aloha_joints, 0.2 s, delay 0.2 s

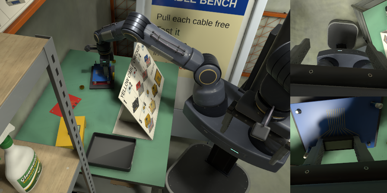R joints 52 46 -47 72 36 55 -54, 173 -716 60, 0 0 -100, -70 -71 0, 55. L joints -32 25 3 55 -19 111 30, 437 90 510, 0 0 -100, 0 -100 0, 110. Torso joints 577. Base. Camera 828 98 987, -52 -42 -74, -66 75 4
[-0.554, 0.437, 0.056, 0.952, -0.332, 1.941, 0.516, 1.00, 0.901, 0.807, -0.821, 1.258, 0.636, 0.967, -0.951, 0.50, 0.577, 0.000, 0.000, 0.000]

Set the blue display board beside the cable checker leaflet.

[-0.554, 0.436, 0.056, 0.954, -0.332, 1.939, 0.516, 1.00, 0.915, 0.799, -0.794, 1.253, 0.609, 0.961, -0.935, 0.41, 0.577, 0.000, 0.000, 0.000]
